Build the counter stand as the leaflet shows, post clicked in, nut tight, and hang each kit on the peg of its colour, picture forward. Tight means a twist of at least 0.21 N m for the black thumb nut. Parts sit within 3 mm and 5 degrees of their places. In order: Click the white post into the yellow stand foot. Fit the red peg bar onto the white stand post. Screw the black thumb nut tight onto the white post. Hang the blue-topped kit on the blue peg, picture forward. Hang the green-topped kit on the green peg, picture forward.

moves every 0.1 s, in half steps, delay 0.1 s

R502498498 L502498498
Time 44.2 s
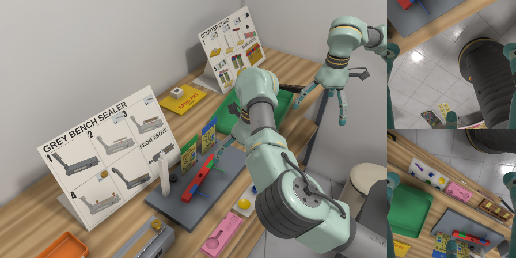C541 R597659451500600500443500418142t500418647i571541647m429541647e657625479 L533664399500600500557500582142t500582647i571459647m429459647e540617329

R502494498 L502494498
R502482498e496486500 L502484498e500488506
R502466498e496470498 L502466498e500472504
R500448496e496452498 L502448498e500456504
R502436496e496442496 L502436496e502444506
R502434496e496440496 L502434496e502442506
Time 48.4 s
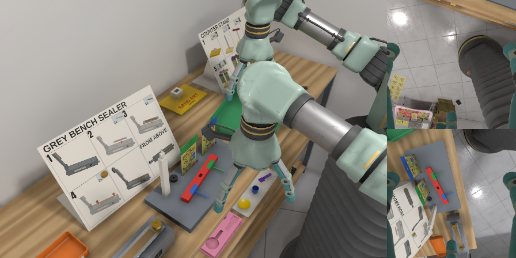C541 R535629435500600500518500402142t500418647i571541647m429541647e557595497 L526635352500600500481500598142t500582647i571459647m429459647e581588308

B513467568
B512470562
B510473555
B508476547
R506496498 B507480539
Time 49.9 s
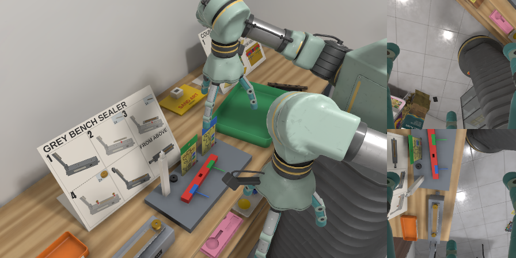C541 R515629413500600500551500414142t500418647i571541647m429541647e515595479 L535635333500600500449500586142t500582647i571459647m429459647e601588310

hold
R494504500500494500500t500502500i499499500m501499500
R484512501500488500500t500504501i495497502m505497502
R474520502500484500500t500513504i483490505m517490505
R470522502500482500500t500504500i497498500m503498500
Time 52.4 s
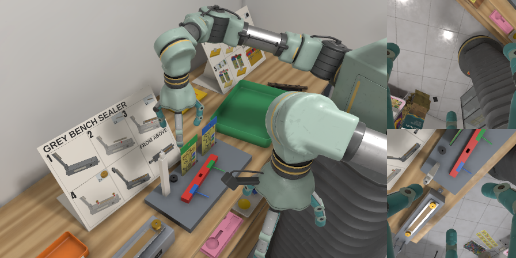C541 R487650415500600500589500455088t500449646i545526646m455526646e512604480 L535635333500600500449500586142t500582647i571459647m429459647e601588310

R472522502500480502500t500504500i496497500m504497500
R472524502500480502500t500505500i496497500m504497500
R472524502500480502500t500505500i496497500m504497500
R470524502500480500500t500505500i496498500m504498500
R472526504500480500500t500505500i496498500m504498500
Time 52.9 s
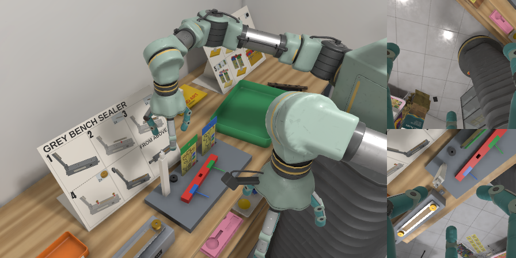C541 R480656416500600500595500469074t500457646i539523646m461523646e511606478 L535635333500600500449500586142t500582647i571459647m429459647e601588310

R472530504500478500500t500505500i496498500m504498500
R478536501498476502500t500505500i496498500m504498500
R486538501498476502500t500503500i496498500m504498500
R494528500500482500500t500503499i496498499m504498499
R500514500500490500500t500508498i489494497m511494497
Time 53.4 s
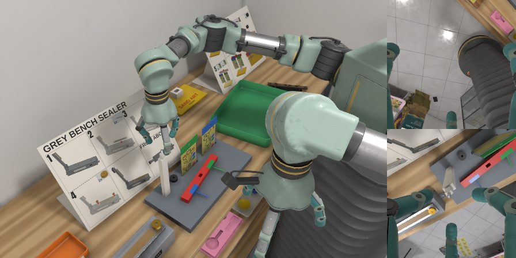C541 R474663416500600500599500485061t500464646i534520647m466520647e510610477 L535635333500600500449500586142t500582647i571459647m429459647e601588310

R502502500t500500501i498499500m502499500
Rt500502500i496498500m504498500
Rt500496501i504502502m496502502
hold
hold
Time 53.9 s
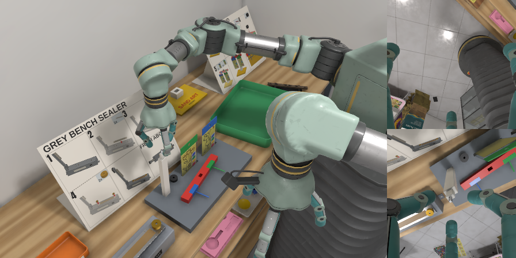C541 R474665416500600500599500489052t500466646i529517646m471517646e510611477 L535635333500600500449500586142t500582647i571459647m429459647e601587310

hold
R506494500
hold
hold
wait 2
R504512500t500501500i497498499m503498499
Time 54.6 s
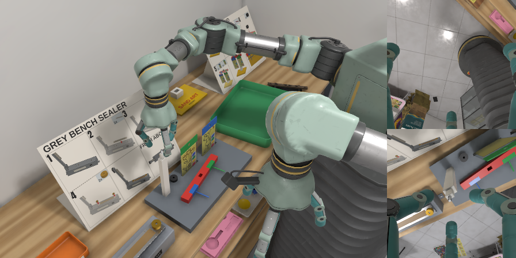C541 R474665416500600500599500489056t500465646i531518647m469518647e510611477 L535635333500600500449500586142t500582647i571459647m429459647e601588310

R504528500t500507498i491495497m509495497
R504542500t500505500i496497500m504497500
R502546500t500503499i496498499m504498499
R502546500t500510498i487493496m513493496
R502548502t500503501i497499501m503499501
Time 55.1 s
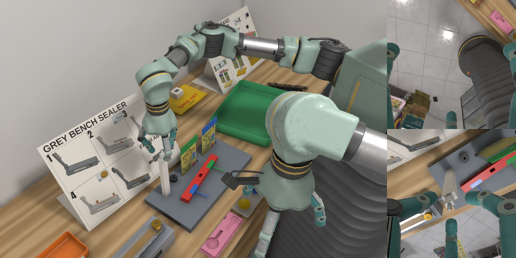C541 R474673416500600500599500489039t500471645i523513645m477513645e510616478 L535635333500600500449500586142t500582647i571459647m429459647e601588310

R504546502i499500502m501500502
R504542500t500499501i501500501m499500501
R504528500t500507498i492495497m508495497
Rt500501500i501500500m499500500
hold
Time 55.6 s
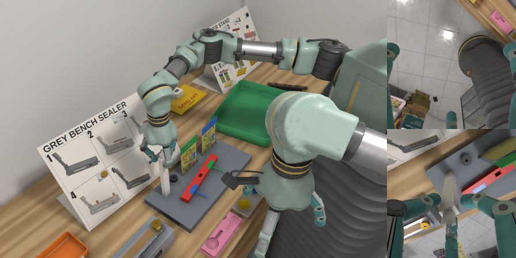C541 R474681416500600500599500489027t500477645i517510644m483510644e509620478 L535635333500600500449500586142t500582647i571459647m429459647e601588310

Rt500501501i501500502m499500502
Rt500510501i492495501m508495501
Rt500511501
Rt500506498i492496497m508496497
Rt500514492i482490489m519490489
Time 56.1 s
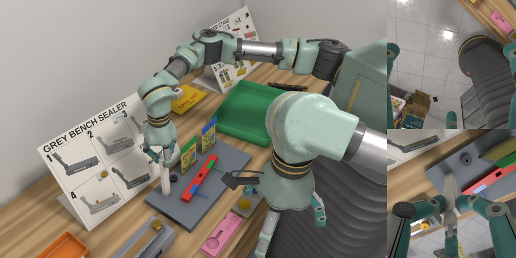C541 R474681416500600500599500489018t500483647i514508647m485508647e509620478 L535635333500600500449500586142t500582647i571459647m429459647e601587310

Rt500521487i474485481m526485481
hold
Rt500522487i473485480m527484479
Rm527483479
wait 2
R504466500
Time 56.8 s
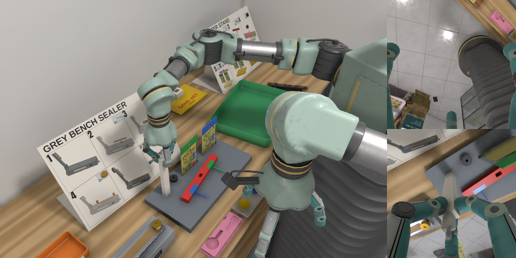C541 R474681416500600500599500489013t500485645i512506645m487507645e509621478 L535635333500600500449500586142t500582647i571459647m429459647e601588310

R504434504
R508404526
R513398553
R521410587
R525428613
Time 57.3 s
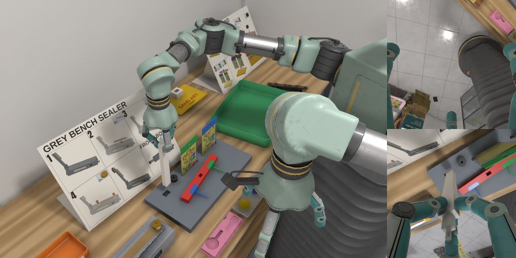C541 R475667421500600500599500489013t500485645i512506645m487507645e510613481 L535635333500600500449500586142t500582647i571459647m429459647e601587310

R528444627
R528452633
R528454631
R528454631
R528454631
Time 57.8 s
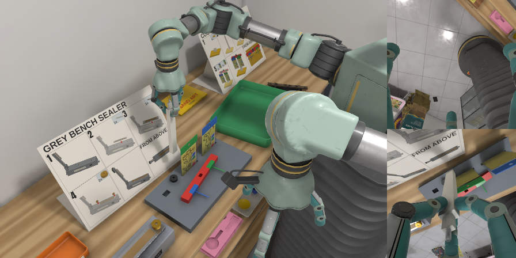C541 R481655450500600500599500489013t500485645i512506645m487507645e521608508 L535635333500600500449500586142t500582647i571459647m429459647e601588310

R530458632
R528462635
R526470635
R522484635i475486481m526482479
R518498635
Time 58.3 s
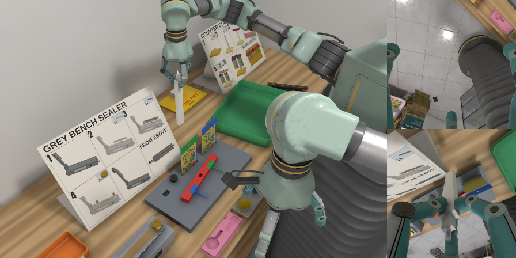C541 R486648479500600499599500489013t500485645i512506645m487507645e534610527 L535635333500600500449500586142t500582647i571459647m429459647e601588310

R510512636
R502524636502502500500
R494532635
R490536635500502500500
R486536633
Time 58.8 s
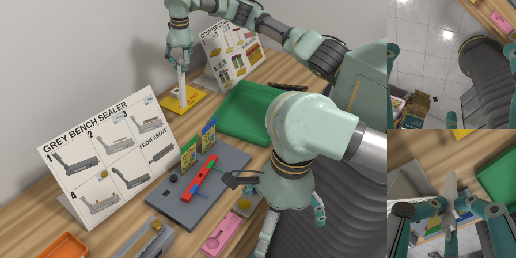C541 R486654507500600499599500488013t500485645i511506645m487507645e544620538 L535635333500600500449500586142t500582647i571459647m429459647e601588310

R482538633
R482538633
R480538633
R480538633502500500500
R480538631
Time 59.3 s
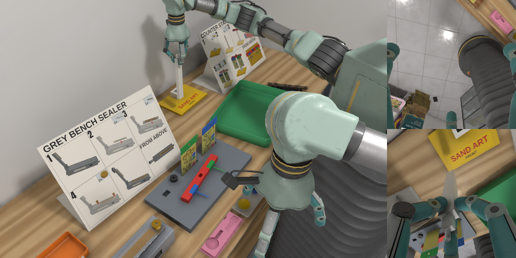C541 R481662532501600498599499488013t500485645i511506645m487507645e548625541 L535635333500600500449500586142t500582647i571459647m429459647e601588310

R482536625i475485481m527482478
R483532617
R486524593500502502500
R490516569
R494506538
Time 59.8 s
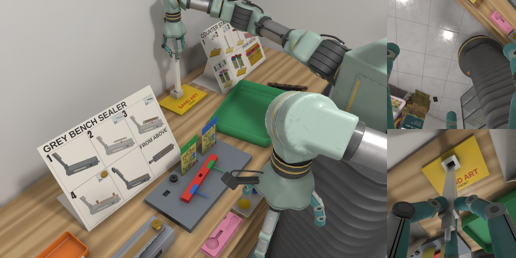C541 R478670557502600498599498487013t500485645i512506645m487507645e545623539 L535635333500600500449500586142t500582647i571459647m429459647e601588310

R499500518502500502500
R502496504
hold
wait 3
R506494496
Rt499522487i475486482m526481478
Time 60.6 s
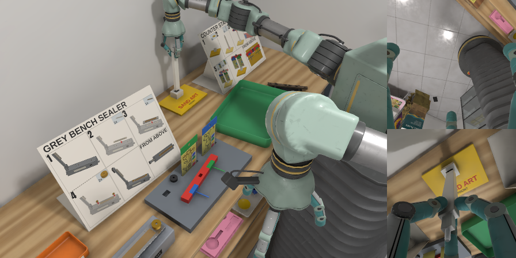C541 R476671560501600499599499487013t500485645i512506645m487507645e542621537 L535635333500600500449500586142t500582647i571459647m429459647e601588310

R508494496
hold
hold
hold
hold
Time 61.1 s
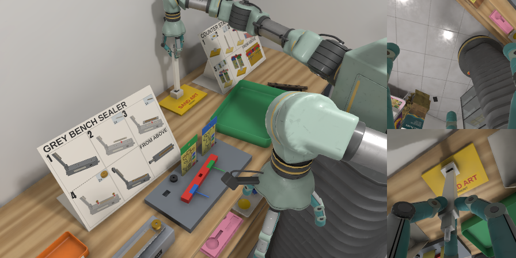C541 R477671560501600498599499487013t500485645i511506645m487507645e543622537 L535635333500600500449500586142t500582647i571459647m429459647e601588310

R504500500500498502500
R502504502498496502500
R504506502498496502500
R504508502498496502500t499522487i477485483m527481478
R504508500
R504508500
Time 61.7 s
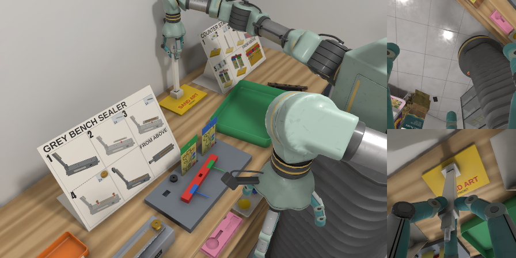C541 R477673560500600498599500489013t500485645i511506645m487507645e543622537 L535635333500600500449500586142t500582647i571459647m429459647e601588310

R504508498
R506508500
R506510498
R506510498
R504510498
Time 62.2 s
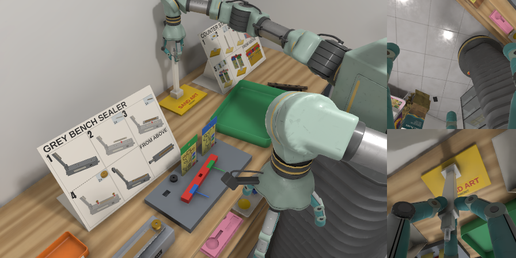C541 R476676560499600498599500490013t500485645i512506645m487507645e543623538 L535635333500600500449500586142t500582647i571459647m429459647e601588310

R506508498
R506508500
R506508500
R504510498
R504508498
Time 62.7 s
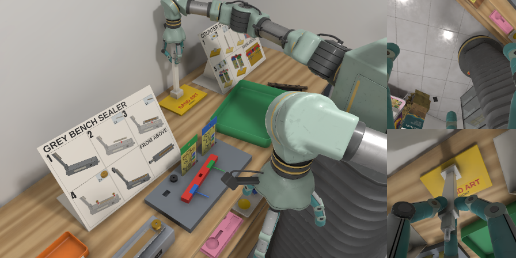C541 R476678560499600497599500490013t500485645i512506645m487507645e544624538 L535635333500600500449500586142t500582647i571459647m429459647e601588310

R504504498
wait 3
R506502500t499523486i477486483m527481477
R506506500
R506510500
R506514500
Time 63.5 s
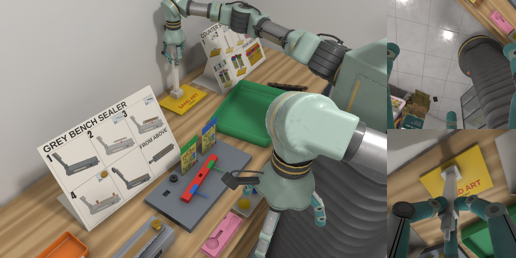C541 R476680560499600498599501490013t500485645i511506645m487507645e544624538 L535635333500600500449500586142t500582647i571459647m429459647e601588310

R504518502t499523486m528480477
R504520502
R504520502i473485479m529484478
hold
hold
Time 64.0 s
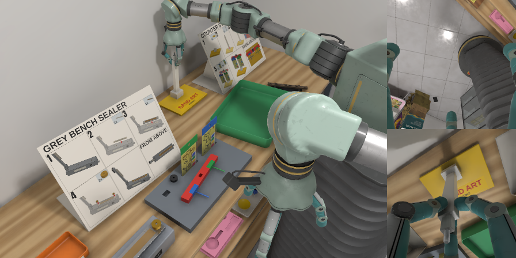C541 R476680560498600497599501490012t500486645i511506644m487507645e543624538 L536635333500600500449500586142t500582647i571459647m429459647e601588310

hold
R504512504
R504504504
R504498502
R504492502
hold
R506492500
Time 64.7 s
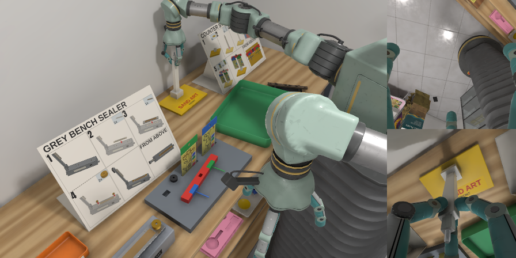C541 R476680560499600497599500490012t500486645i511507644m487508645e543624538 L535635333500600500449500586142t500582647i571459647m429459647e601588310

R506492498
hold
hold
R504496498t500517491i479488486m523487485
Rt500506497i492495496m508495496
Rt500499500i501500500m499500500
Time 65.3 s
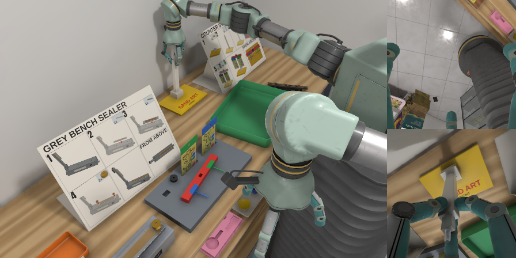C541 R476680560499600497599500490013t500485645i511507644m487507645e544624538 L535635333500600500449500586142t500582647i571459647m429459647e601588310

Rt500498500i501501500m499501500
Rt500497500i502502500m498501500
Rt500497500i503502500m497502500
Rt500489500i511506500m490506500
Rt500491501i511506501m490506500
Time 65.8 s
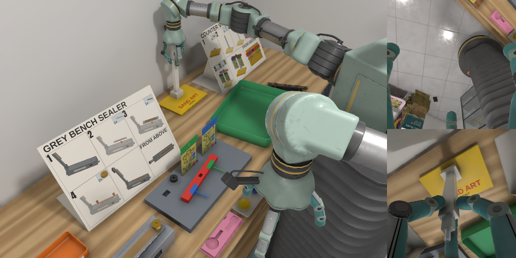C541 R476680560499600497599500490021t500481645i515509645m484510646e544624538 L535635333500600500449500586142t500582647i571459647m429459647e601588310

Rt500493501m493504501
R506496498t500497501i504502501
hold
R506492500
R504466500
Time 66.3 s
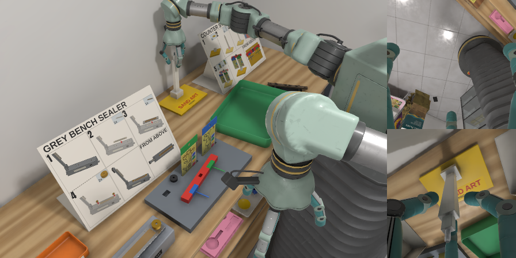C541 R476680560499600498599500490041t500471647i525514646m475515647e544624538 L535635333500600500449500586142t500582647i571459647m429459647e601588310

R506434498
R507402486500498500500
R512392469500496500500t500499500i501501500m499500500
R520418437500492500500
R529454410502490500500t500499500i502501500m499501500
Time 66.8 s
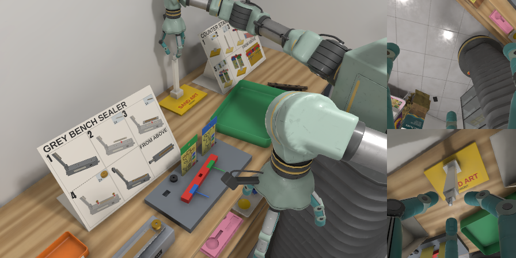C541 R477664556499600497600501492043t500471647i525515646m475515647e544621538 L535635333500600500449500586142t500582647i571459647m429459647e601588310

R537484387502488500500t500499500
R540498373500486500500t500499500m499501500
R542502365500484500500t500499500
R544504361498484500500t500499500i501501500m499500500
R543504359498484500500t500499500m499500500
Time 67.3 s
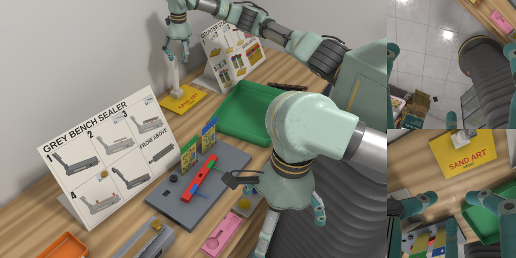C541 R484663531498600499600502502046t500469647i527515646m473516647e551628543 L535635333500600500449500586142t500582647i571459647m429459647e601588310

R544504361498484500500t500499500
R542504361498484498500t500499500m499501500
R542504361498484498500t500498500i501500500m499501500
R541504359500484500500t500499500m499501500
R541506359500484500500t500499500i501501500m499501500
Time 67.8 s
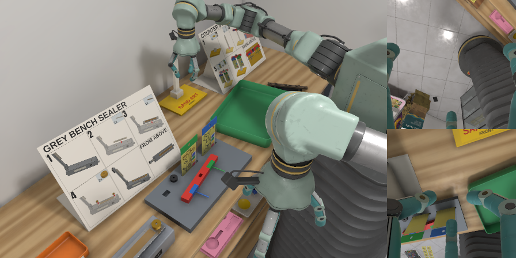C541 R492664502498600499599502513049t500467647i528516646m472516647e548626542 L535635333500600500449500586142t500582647i571459647m429459647e601588310

R539508359498484500500t500499500i501501500
R537510359498484500500i501501500m499501500e447456453
R533514360498484500500t500499500m499500500e440448444
R527518360498484500500t500499500i501501500m499500500
R521526360498484500500
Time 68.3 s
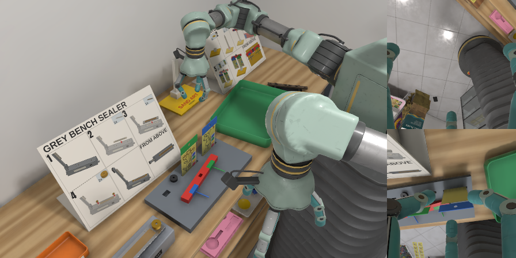C541 R498666473497600499597503525052t500466647i529517646m471517647e538617532 L535635333500600500449500586142t500582647i571459647m429459647e601588310

R517536361498484500500t500499500i501501500m499501500
R512544363498482500500t500499500i501500500
R506552365498482500500t500499500i501500500m498501500
R502562370498482500500t500499500i501500500
R498572376498484500500
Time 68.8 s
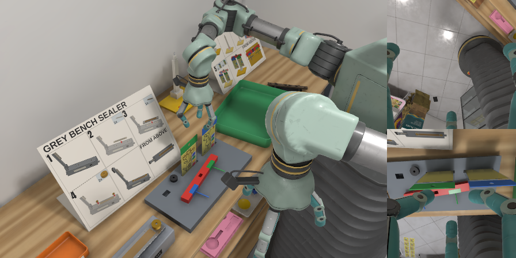C541 R500674448497600499593503536054t500465647i530518646m470518647e526612518 L535635333500600500449500586142t500582647i571459647m429459647e601588310

R497590392498484500500
R499606412498482500500e454538411
R500620442498482500500
R502626470500484502500
R503614488500486502500
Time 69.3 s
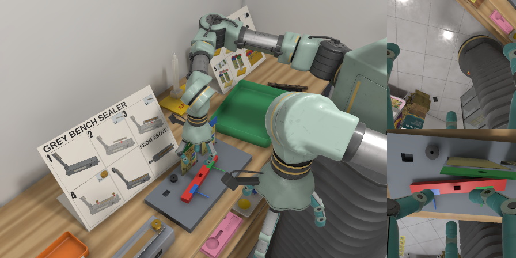C541 R499695429497600499588503547055t500465647i531518646m469518647e514617498 L535635333500600500449500586142t500582647i571459647m429459647e601588310

R504592498500490502500
R504558500
R504528500498496500500
R502508500
hold
